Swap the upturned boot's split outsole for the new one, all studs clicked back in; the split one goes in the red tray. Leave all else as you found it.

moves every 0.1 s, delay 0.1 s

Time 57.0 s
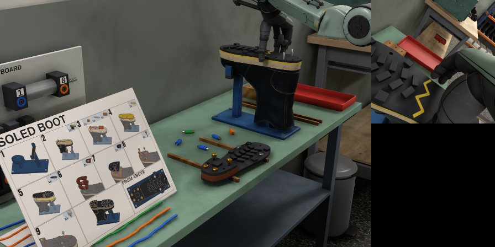C523 R570605649497600505561498579100t519496648i531616650m508616650r486549580e614564557

Rt500506500i500495500m500495500
Ri500495500m500495500
Rt500506500i500495500m500495500
Rt500505500i500495500m500495500
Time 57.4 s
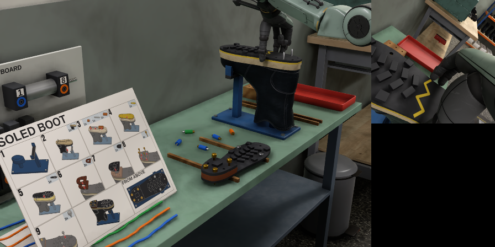C523 R570605649497600505561498579090t519502649i531611650m508611650r486549580e613564557

Rt500505500i500495500m500495500
Rt500505500i500495500m500495500
Rt500500501i499500500m500495500
Rt500501500i500499500m500499500
Rt501519499i499491500m500493499r500500498
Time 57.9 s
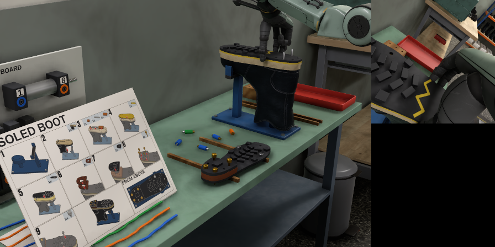C523 R570605649497600505561498579083t519504649i530607650m508605650r486549580e613564557

Rt502538496i499482500m500485498r500500496
Rt503549491i499475499m499478496
R500499500r500500497
R500496500t504548491i498474498m499476496r500500497
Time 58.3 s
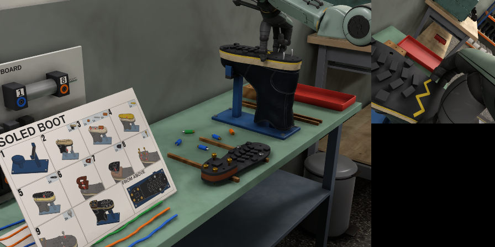C523 R570605648497600505561498579078t519508649i531606650m508605650r486549576e613564557

R500492500t504548490r500500497
R500488500r500501497
R501486500r500501497
R501484500
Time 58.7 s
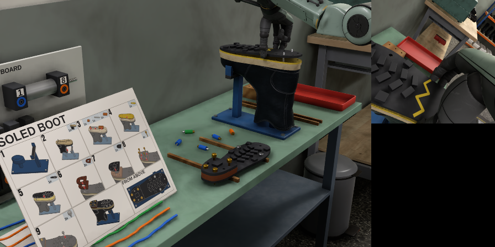C523 R569602648497600504561498579078t519508649i530606650m508604650r486549572e613563557

R501485500m500476495r500501497
R501487500
R501489499
R500493499t503548490m499477496r500501498
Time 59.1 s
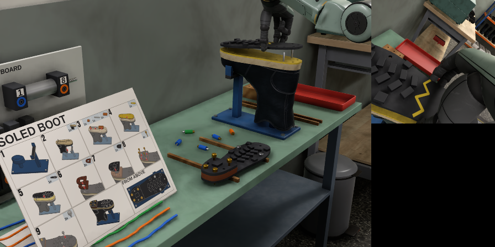C523 R570596649497600504561498579078t520508649i530606650m508604649r486551569e612562558

hold
hold
R500499500 B501500499
B506500494
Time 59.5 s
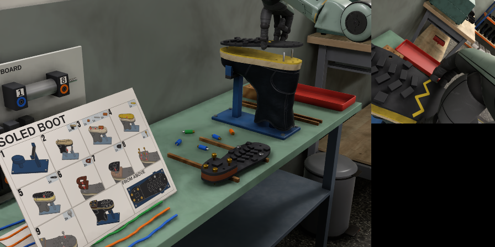C523 R570596648497600504561498579078t520508649i530606650m508604649r486551567e612562558

B516500484
B528499473
R502502505500501501500 B538499464
B546498457
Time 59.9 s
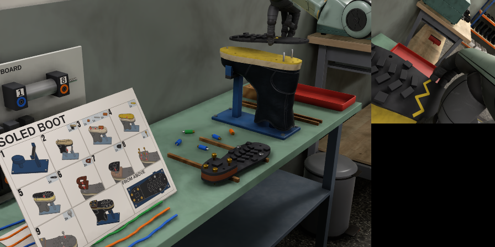C523 R579595662497600505566498575078t519508649i530606650m508604649r486551567e615562567

R501501503 B552498450
R502499501 B555497447
B556497446
B555497447
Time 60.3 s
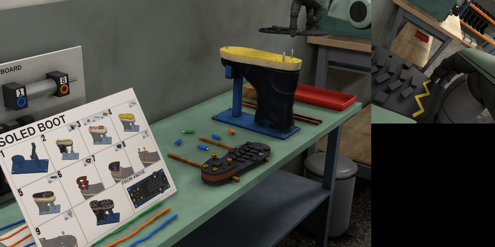C523 R608595698498600505578498563078t519508649i530606650m508604649r486551567e628562596

B551498452
B545498458
B536499465
B526499474
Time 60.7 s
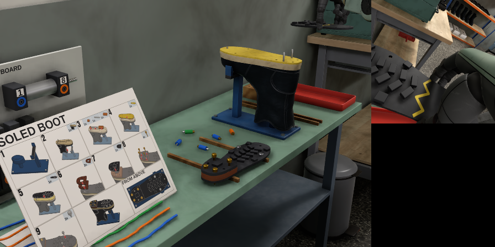C523 R640596727498600505586499551078t520508649i530606650m508604649r486551567e645562624

R498496496 B515499485
R497497496
hold
hold
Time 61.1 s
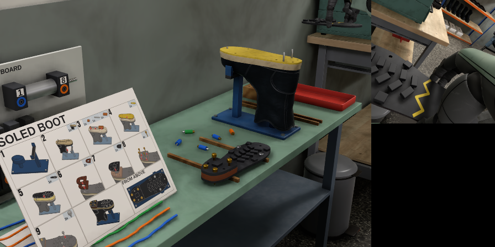C523 R648596733498600505588499548078t519508649i530606650m508604649r486551567e652561633

R500498500
hold
hold
hold
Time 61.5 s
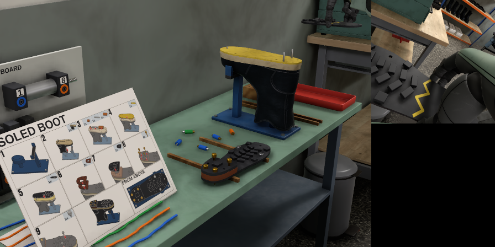C523 R648595733499600505588499548078t519508649i530606650m508604649r486551567e651561632

hold
R499503498501499500500 B500500500
R498510497501498500500
R495521496500496501500
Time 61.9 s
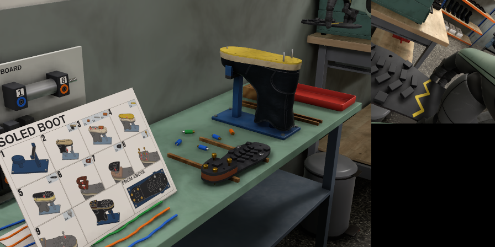C523 R647597732499600506587498549078t519508649i530606650m508604649r486551567e652562632

R492530494500494501500
R490539491501492500500
R488544490501491500500t502548490m500477496
R488547489501490501500
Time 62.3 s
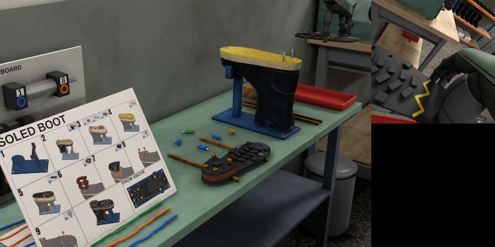C523 R643612729498600506582498558078t519508649i530606650m508604649r486551567e652568626

R489548489501490501500
R489548490501490501500
R488547490501490501500
R488548489501490501500
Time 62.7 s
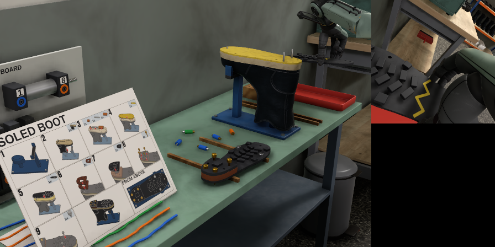C523 R638633725497600505572499569078t518508649i530606650m508604650r486551567e654576618

R489547490501491501500
R491541492501492502500
R493533494501494502500
R496523496501497501500
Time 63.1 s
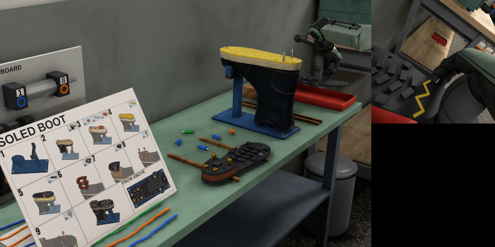C523 R633653720495600505562500578078t518508649i530606650m508604650r486551567e654580614

R498513498
R500505500
hold
hold
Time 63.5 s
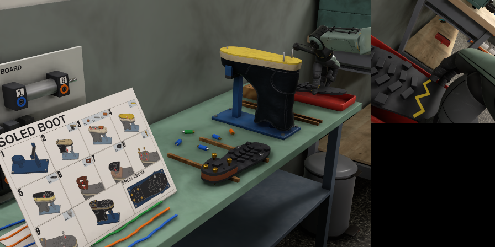C523 R633658720494600505561499579078t518508649i530606650m508604650r486551567e654580614

R500499499
Rt505548490
hold
R500501501
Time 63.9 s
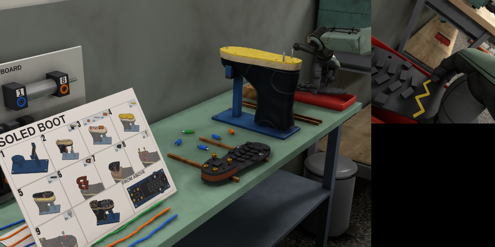C523 R633658720494600505561499579078t518508649i530606650m508604650r486551567e654580614

R500506501
R500510502
R499512502500501500500
R500510501
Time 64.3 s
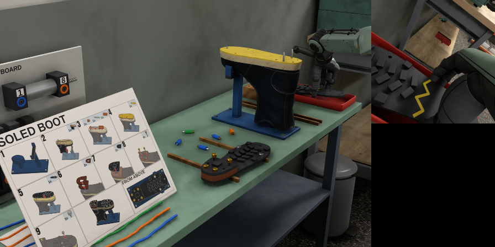C523 R633662720494600505561499579078t519508649i530606650m508604650r486551567e653578615

R500508500
R500506499
hold
hold
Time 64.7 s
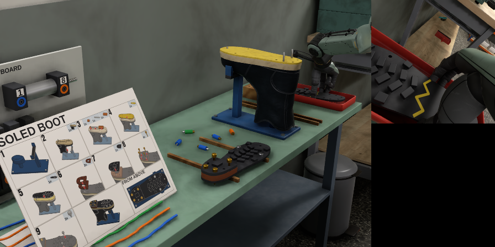C523 R632665720495600505562499579078t519508649i530606650m508604650r486551567e652576618

hold
Rt502525498i499487500m500488499
Rt500501500i500500501m500499500
Rt500499500i500501500m500501500
hold
Rt500501500i500501500m500501500
R500499500t500499500i500501500m500501500
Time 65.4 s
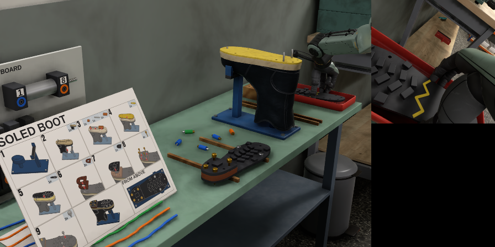C523 R632665720495600505562499579082t519506649i530608650m508606650r486551567e652576618

R500498500t500496500i500505500m500505500r500500501
R500495500t500491500i500507500m500508500r500498506
R500488500i500505500r500497508
R499481499t501494499i500501500m500503500r500497508
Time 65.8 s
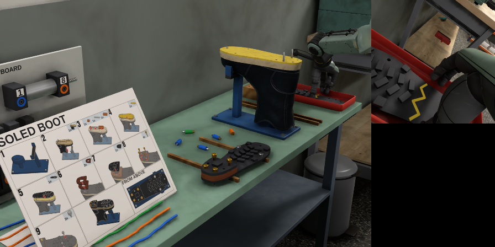C523 R632664721494600505562499579092t519502649i531614650m508611650r486550571e652576617

R495474494500497500500t501501500i500497500m500498500r500499507
R491469489500495499500t500504500i500497500m500497500
R486466482500492499500i500497500
R481465477499490499500t500511501i500497500m500495500r500501500
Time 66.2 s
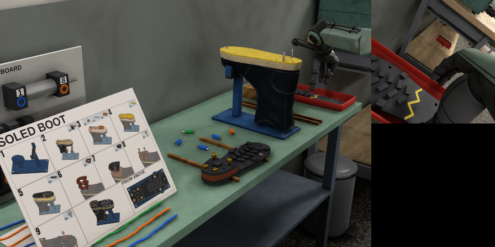C523 R629649716495600506556498583091t519501649i531612650m508611650r486548579e655584608

R477465475499489499500t500501500i500500499m500499500r500500501
R475464474500488499500t500503500i500499500m500498500
R475463472500487499500t500496499m500502500
R476463473499487498500
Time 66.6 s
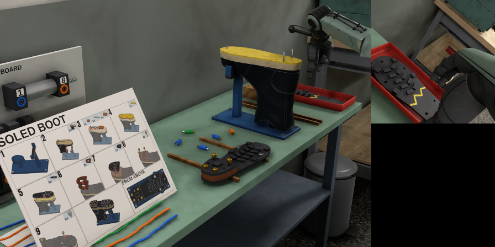C523 R620635706495600505542497591085t519505649i531610650m508609650r486548580e655588600

R475462473499487498500t500497500
R475462473499487499500
R475462473499487499500
R475462473499487499500
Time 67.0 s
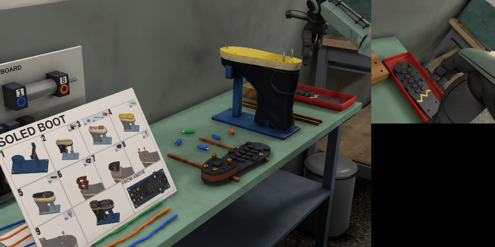C523 R609618694497600504524497597089t519502649i530610650m508610650r486548580e654590594

R475463473499487499500
R475463473499488498500
R477465475499489499500
R479469479500490499500
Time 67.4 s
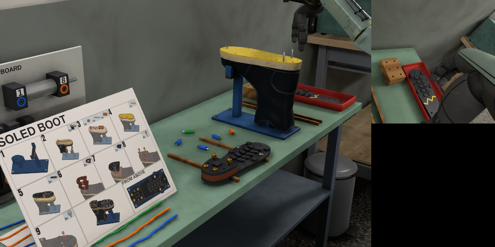C523 R598602682498600504505496600089t519502649i530610650m508610650r486548580e650590592

R485477484500492499500
R491486490499495500500
R495493495499497500500
R498497499
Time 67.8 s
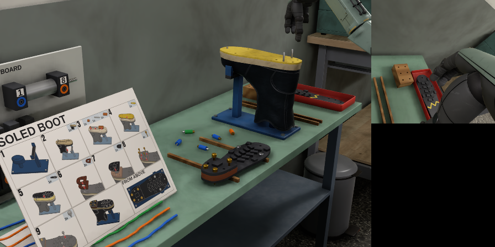C523 R593593675499600504495496600089t519502649i530610650m508610650r486548580e646589592

hold
R500500500
hold
B496500503
B486500510
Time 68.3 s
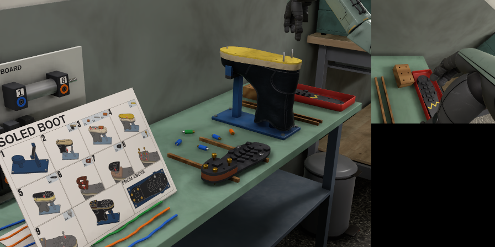C523 R592593675499600503494497600089t519502649i530610650m508610650r486548580e646588592

B473500520
B461499528
R497498494 B452499534
B448498535
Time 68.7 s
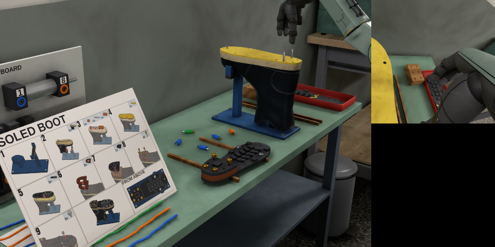C523 R580593656498600503487497599089t519502649i530610650m508610650r486548580e638588574

B449498535
B454499532
B463499526
B474499519
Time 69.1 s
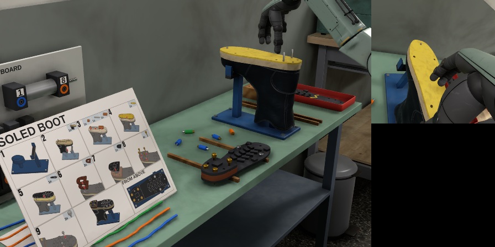C523 R565593627499600503478496598089t519502649i530610650m508610650r486548580e631588555

R502500503 B487500509
R502501504
hold
hold
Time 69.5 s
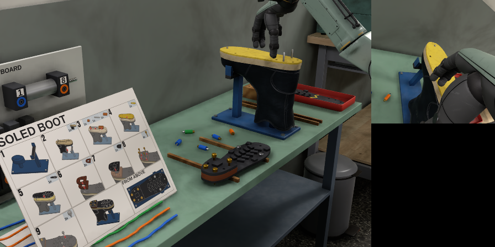C523 R560593616498600504475496597089t519502649i530610650m508610650r486548580e629588546

hold
hold
hold
hold
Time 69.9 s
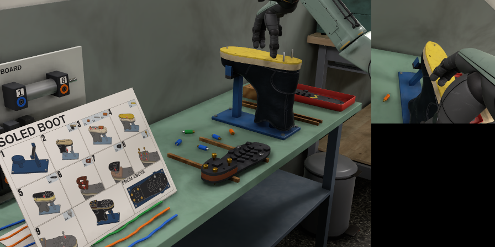C523 R560593617498600503475496597089t519502649i530610650m508610650r486548580e629588547

hold
hold
R498504496500499500500t500498500i500502500m500501500
R495509491500497500500t500495500i500505500m500505500
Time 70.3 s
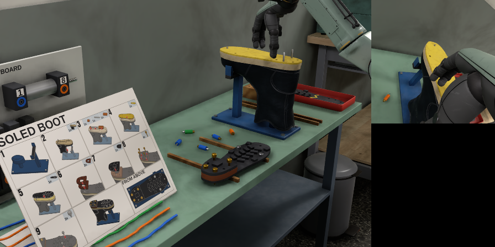C523 R560593617498600503475497597089t519502649i530610650m508610650r486548580e629588547

R491518484500494499500t500492500i500509500m500508500
R487526478501491499500t500491500i500509500m500509500
R484534472501489499500
R482537468500488499500t500498500
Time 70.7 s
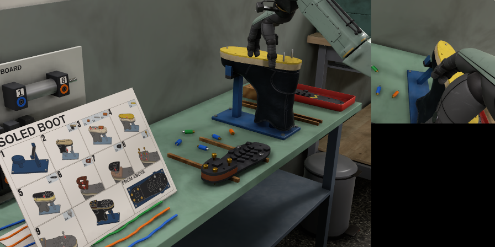C523 R556601611499600503466497594106t519494649i531619650m508618650r486548580e632591542

R481539466500487499500
R480539467500487499500
R481540467500487499500
R481540467500487500500
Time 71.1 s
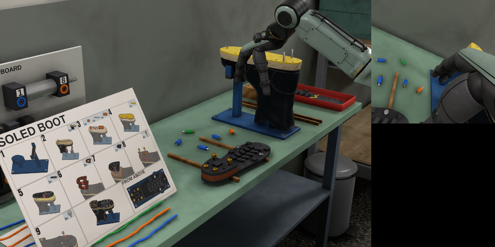C523 R548618596501600504449497586110t519491649i531621650m508621650r486548580e637595534

R481539466500487500500
R481539466500487500500
R480539467500487499500
R481539468500487499500
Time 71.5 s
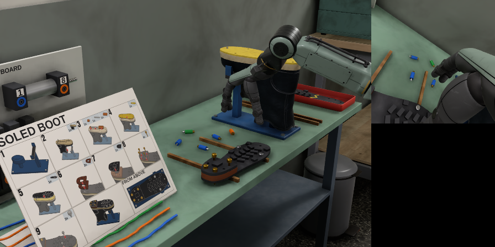C523 R540635582502600505433498574110t519492649i531621650m508621650r486548580e641596529

R484536473500489500500
R488533479500492500500
R493524489500495501500
R498515496
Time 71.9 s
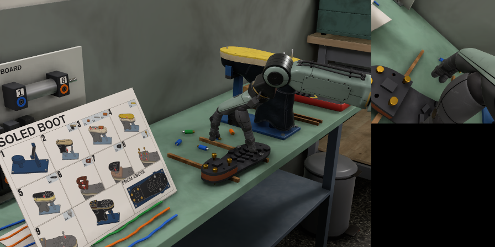C523 R533651570503600506422499562110t519492649i531621650m508621650r486548580e640596527

R500507500
R500502501
hold
hold
